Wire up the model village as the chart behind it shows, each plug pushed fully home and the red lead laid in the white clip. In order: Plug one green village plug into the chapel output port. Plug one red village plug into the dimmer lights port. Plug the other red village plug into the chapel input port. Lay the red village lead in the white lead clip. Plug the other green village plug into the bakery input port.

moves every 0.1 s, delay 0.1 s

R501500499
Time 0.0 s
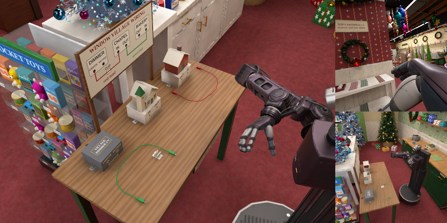C547 R565679376492548413410458485080t513490603i518589604m503590605r489590602l476588586e578694479

Rm500499500
Ri498500500m500484499r500491501l500498501
R500500498i496500500m500463488r500464495l502480506
Ri496500500m501452468r502446473l505455497
Ri497500500m502463463r502455456l506448474
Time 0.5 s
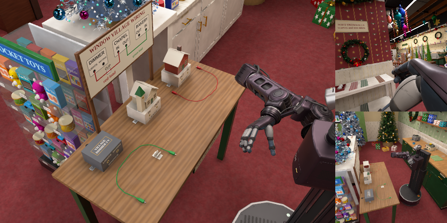C547 R565679376492548413410458485069t513490603i514589604m504554594r489555597l478567591e578694479

Rm502483472l504465460
Rr501496480
Rm500498494l500499486
Rm500500496r500500498l501500498
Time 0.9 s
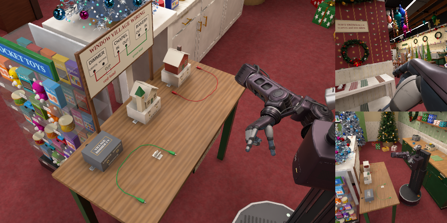C547 R565679376492548413410458485060t513489603i513589604m505537566r492533559l482532552e578694479

R500498499r500501496l500501498
R500494499r500501497e500494500
R501488499e500488500
R501483498r500500499e500482500
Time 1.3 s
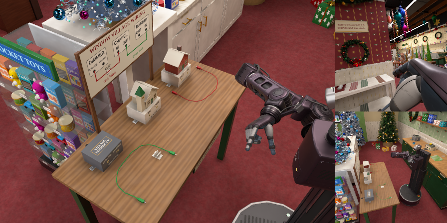C547 R565677376492548413410458485061t513489603i513589604m505537563r492534556l482533551e578692479

R501478498e500478500
R500473498e501474499
R501473498e501475499
R501478498e500479500
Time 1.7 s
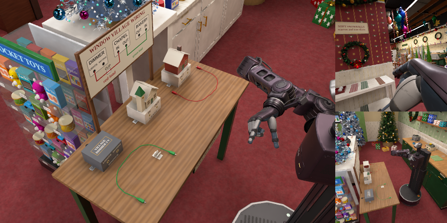C547 R565667376492548413410458485061t513489603i513589604m505537563r492534556l482533550e579682479

R500479499e500480500
R500480499e500480500
R500481499e500480500
R501478498e500478500
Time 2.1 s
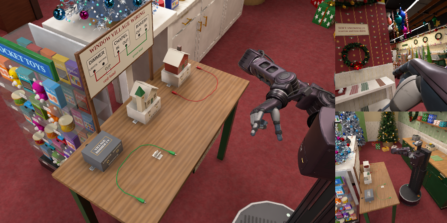C547 R565659376492548413410458485061t513489603i513589604m505537563r492534556l482533550e579676479

R501477498e500478500
R501479498e500479500
R500481499e500480500
R500480499e500479500
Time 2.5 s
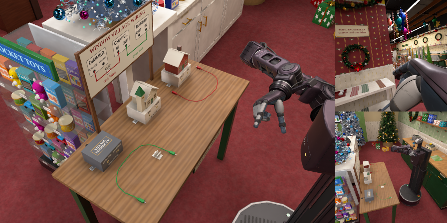C547 R565650376492548413410458485061t513489603i513589604m505537563r492534556l482533550e579665479

R500478499e500478500
R501476498e500476500
R501477498e500477500
R501478498e500478500
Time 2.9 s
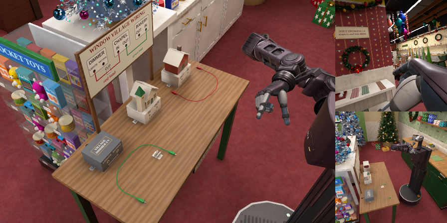C547 R565642376492548413410458485061t513489603i513589604m505537563r492534556l482533550e579659479

R500478498e500478500
R500479498e500479500
R501480498e500480500
R501484499e499483500
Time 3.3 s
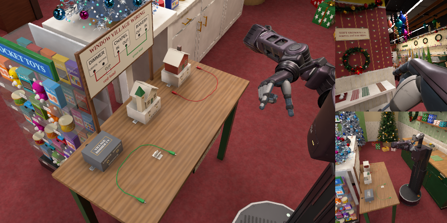C547 R565632376492548413410458485061t513489603i513589604m505537563r492534556l482533550e579648479

R501489499e499488501
hold
hold
R500500498
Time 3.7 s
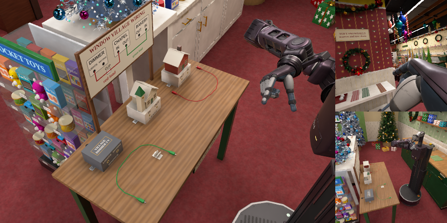C547 R565630376492548413410458485061t513489603i513589604m505537563r492534556l482533550e578645479

hold
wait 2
B503500500
B511501500
B523503500
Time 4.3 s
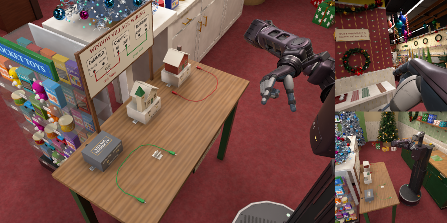C547 R565629376492548413410458485061t513489603i513589604m505537563r492534556l482533550e577645479

B535505499
B545506499
B553507499
B560508499
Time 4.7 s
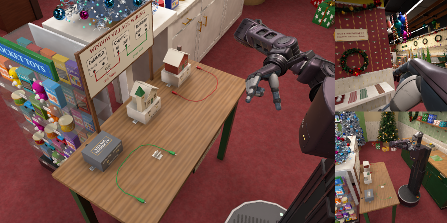C547 R549630378492548413410458485061t513489603i513589604m505537563r492534556l482533550e560645481

B563508499
B565508499
B563508499
B560507499
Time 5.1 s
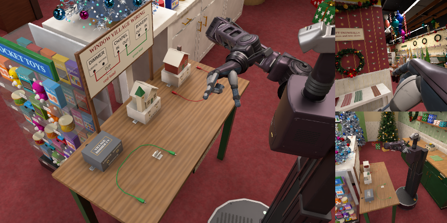C547 R527630381492548413410458485061t513489603i513589604m505537563r492534556l482533550e541645484

B554507499
B546506499
B538505499
B526503499
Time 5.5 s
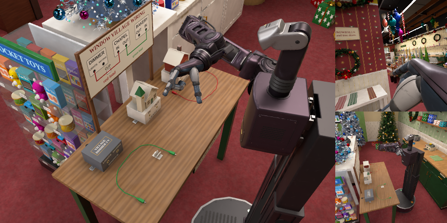C547 R502630384492548413410458486061t513489603i513589604m505537563r492534556l482533550e515645487

B513501500
hold
hold
hold
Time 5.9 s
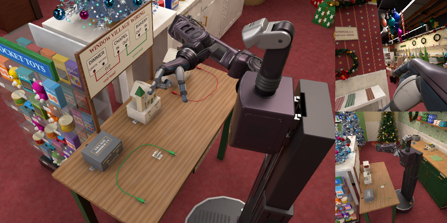C547 R497630385491548413410458486061t513489603i513589604m505537563r492534556l482533550e511644488

hold
hold
hold
hold
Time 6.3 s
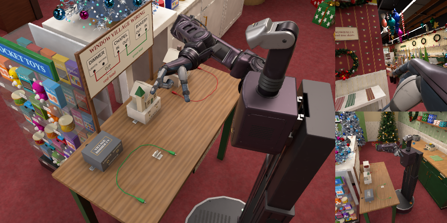C547 R497630385491548413410458486061t513489603i513589604m505537563r492534556l482533550e511645488

hold
R501506501499501495500t500506501i500494501
R500512505498502490500t500512501i500489501
R499518508497502485500t500513501i500485501
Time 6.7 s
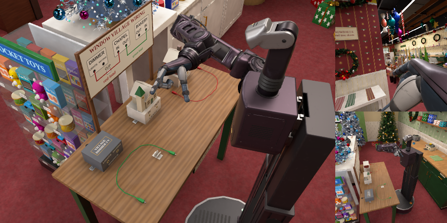C547 R497631385493548412408462487056t513492604i513585605m505537563r492534556l482533550e512646489

R499520510497503482500t500513500i500487500
R499521509497503481500t500512500i500487500
R499520508497504480500t500506500i500495500
R499519507497504480500t501520498i501481498m500500498r500500498l500500498
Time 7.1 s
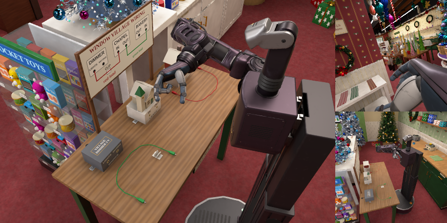C547 R497638389499545411402481491034t513506604i513570605m505537563r492534556l482533550e512651491

R499517507497504480500t500504500i500495500m500500499r500500499l500500499
R500516507497503481500t501521496i502479495m500500498r500500498l501500498
R500517507497504480500t499495501i499507501m500500501r500500501l501500501
R500517507498505481500
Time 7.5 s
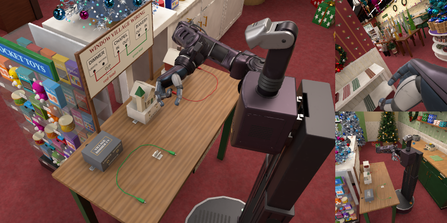C547 R497645393507539408400509497015t513519604i514557604m505537561r492534554l482533549e513655494

R499517507498505480500
R500517506498505481500t500495500
R500518507498506481500
R500518507498507481500
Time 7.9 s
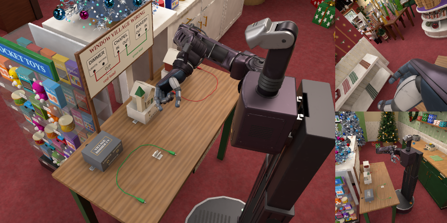C547 R497653396510533406408539503024t512514605i513565606m505537562r492534555l483533550e515660497

R500518508498507481500
R500518507499507481500e506504508
R501518508499507482500e507504508
R501518508499508482500
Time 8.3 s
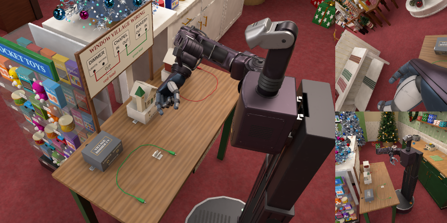C547 R496660400509527404422562510025t512514604i513565606m505537562r492534555l483533550e517663500

R501519508499508482500
R500518508499509482500
R500518508499509482500
R501519508499510482500
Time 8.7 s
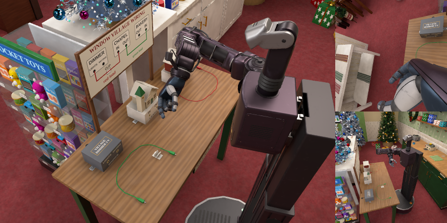C547 R496667404504523403442579517025t512514604i513565606m505537562r492534555l483533550e520667502

R501519508499510482500e508501507
R501520508499510483500e510497509
R501519508499511483500e509499508
R501519509499511483500e508504506
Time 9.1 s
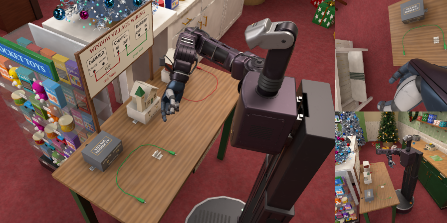C547 R496675408495522402466591522025t512514604i513565606m505537562r492534555l483533550e523667505

R501520509500511483500
R501521509500512484500
R501521509500512484500
R501521509499512484500
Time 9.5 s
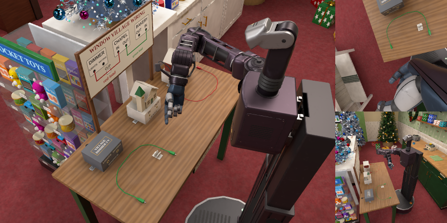C547 R496683412484523404491597524025t512514604i513565606m505537562r492534555l483533550e526670508

R501521509499513484500
R501521509499513485500
R501521509500513485500
R501520508500513485500
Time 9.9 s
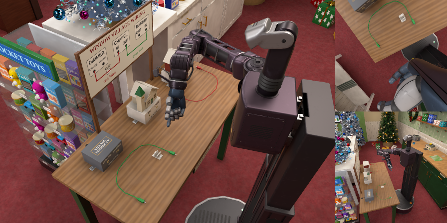C547 R496692416473526407517596522025t512514604i513565606m505537562r492534555l483533550e529674510

R501519508500513484500
R501518507499513484500
R500517507499512484500
R500516507500512484500
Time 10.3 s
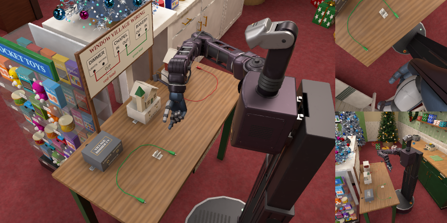C547 R496700420463532413541590515025t512514604i513565606m505537562r492534555l483533550e532677511

R501516507500512484500
R501516506500512483500
R501515506500512484500
R500515506500512484500
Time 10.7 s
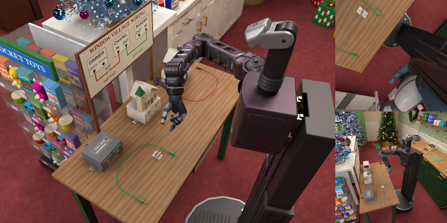C547 R496707424457541419563578506025t512514604i513565606m505537562r492534555l483533550e533680512

R500515506500512485500
R500516506500513484500
R500516506501513484500
R500516507501513484500e503502501
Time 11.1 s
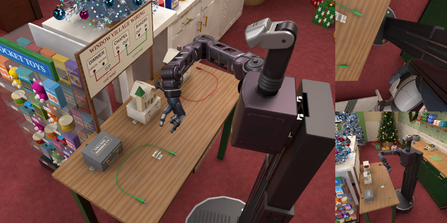C547 R495713427454550427578562493025t512514604i513565606m505537562r492534555l483533550e535682512

R500515506501512485500e502500501
R500509504501508491500e502500501
hold
hold
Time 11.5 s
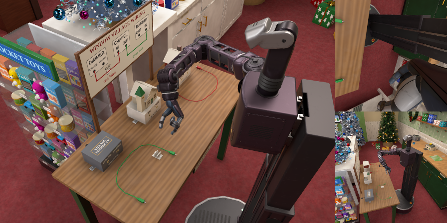C547 R495718430453559434586548483025t512514604i513565606m505537562r492534555l483533550e535682512

R501500498
hold
R500503500500502497500
R500509503500507491500
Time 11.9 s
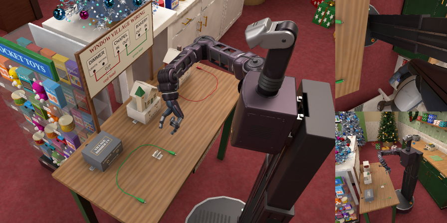C547 R495719429453559434586549483025t512514604i513565606m505537562r492534555l483533550e535683512

R500514505501512486500
R500516506501514484500
R499516506502513484500
R499516506502513485500
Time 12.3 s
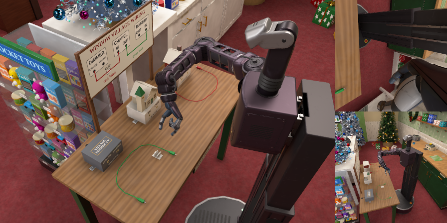C547 R495724432455568442589532469025t512514604i513565606m505537562r492534555l483533550e536685512

R499516506502513485500
R500516507502514485500
R500516507502514485500
R499516507502514485500
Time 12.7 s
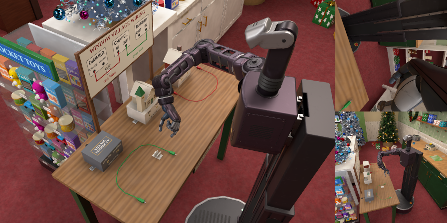C547 R495730435460577450588516455025t512514604i513565606m505537562r492534555l483533550e536686512

R499516506502514486500
R499516506502514486500
R499516506502514486500
R499517507503514485500
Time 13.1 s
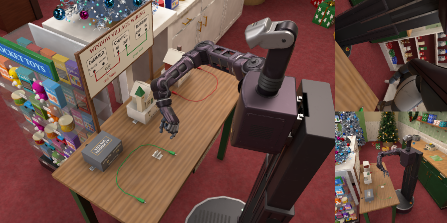C547 R495737439468585459579500439025t512514604i513565606m505537562r492534555l483533550e537689511

R499516507503513486500
R499516507503514486500
R499517506503514486500
R499517506503514486500
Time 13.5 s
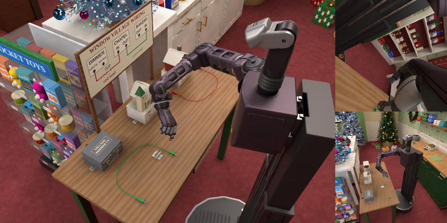C547 R494745443481593468562486423025t512514604i513565606m505537562r492534555l483533550e537691510

R499516506503514486500
R499517507503515486500
R499518507503515486500
R499518507503515487500
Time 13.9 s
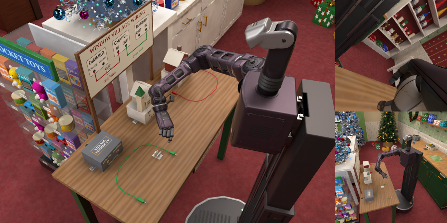C547 R494751445493596474545480413025t512514604i513565606m505537562r492534555l483533550e537693509

R499517507504514487500
R499517507504514487500
R498517507504515487500
R498518507504515487500
